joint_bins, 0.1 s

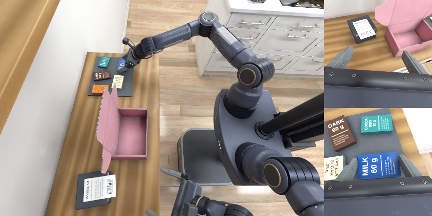R joints 58 72 69 80 63 -43 43, 675 -408 888, 69 -10 -71, -14 -99 0, 91. L joints 90 40 97 128 89 -26 35, 475 242 1070, 76 -31 -58, -38 -93 0, 110. Torso joints 549. Base. Camera 502 222 1614, -7 -43 -90, -100 1 7

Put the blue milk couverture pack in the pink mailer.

129 122 130 133 133 125 128 192 128 128 128 128 128 128 128 255 128 128 128 128
